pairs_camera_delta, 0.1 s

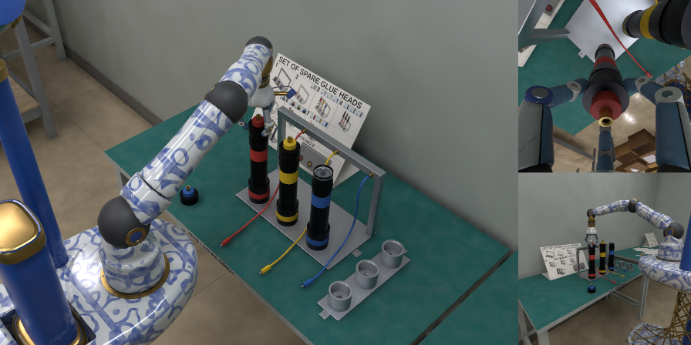R 0 -137 1788, 0 74 68, -53 57 -62, 52, tips 0 -32 146, 29 18 146, -30 19 146. Base. Camera 2132, 0 -73 -68

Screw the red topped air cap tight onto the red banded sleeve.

position x=+0 y=+0 z=-1 rotation rx=+0.0 ry=+1.8 rz=+1.7 grip=-15 thumb thumb_x=+0 thumb_y=+25 thumb_z=-10 index index_x=-33 index_y=-18 index_z=-18 middle middle_x=+34 middle_y=-19 middle_z=-17 | base forward=+0 left=+0 turn_left=+0.0
